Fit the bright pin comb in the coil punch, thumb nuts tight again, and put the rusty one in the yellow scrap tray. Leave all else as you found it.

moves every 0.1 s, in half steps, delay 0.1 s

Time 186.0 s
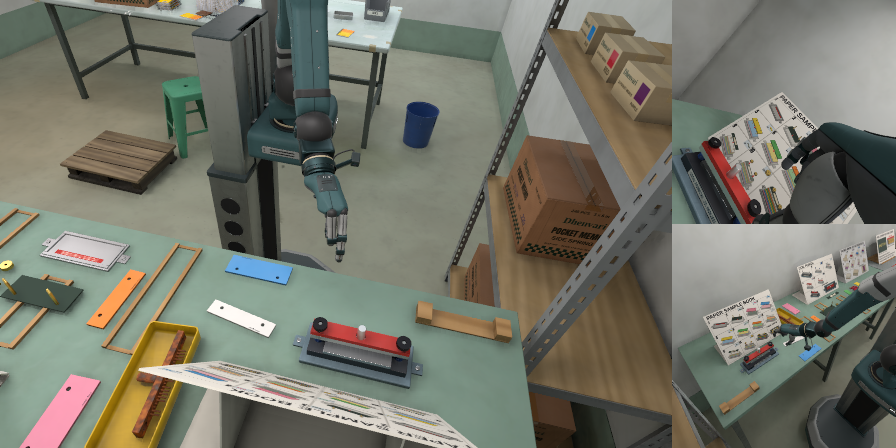C543 R507636379508591459517458411040t515509624i515584625m506544575e485528475

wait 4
R499500498
hold
hold
hold
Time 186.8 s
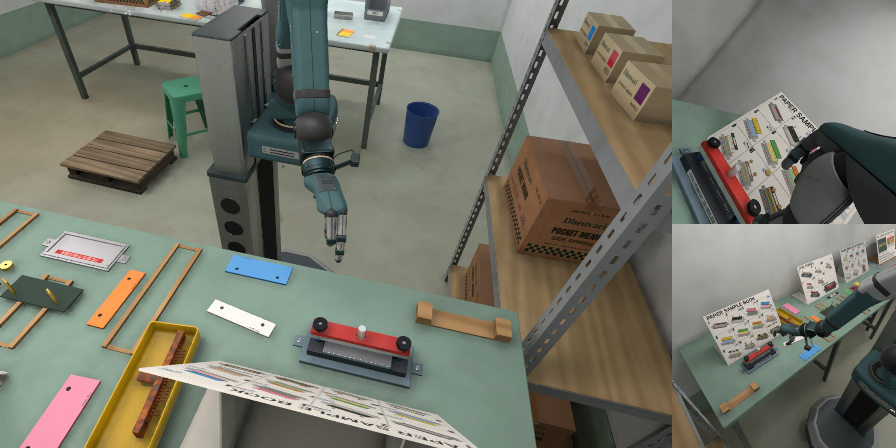C543 R507636379508591459517458411040t515509624i515584625m506544575e485528475

hold
hold
hold
hold
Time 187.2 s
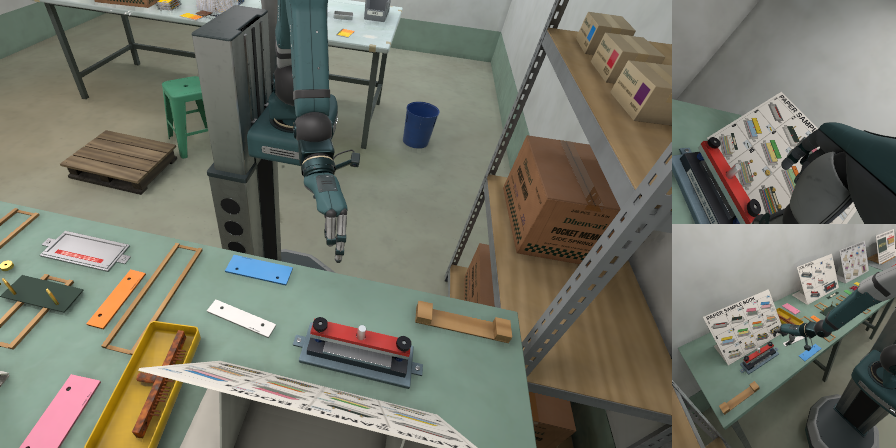C543 R507636379508591459517458411040t515509624i515584625m506544575e485528475

hold
hold
hold
hold
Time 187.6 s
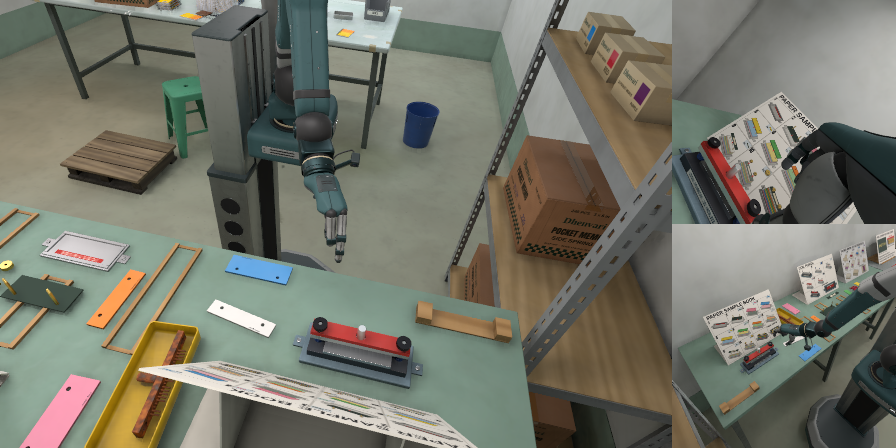C543 R507636379508591459517458411040t515509624i515584625m506544575e485528475

done
